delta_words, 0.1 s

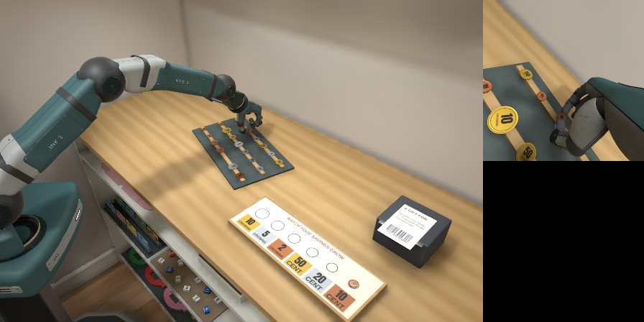R -7 673 1067, 0 100 0, 74 0 67, 5, tips 18 32 106, 18 60 108, 6 44 69. Camera 694, -3 60 80, 100 6 0

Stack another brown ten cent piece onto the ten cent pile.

R right 5 up 12 near 15 cw 1 close 5t501506497i501493497m500500497
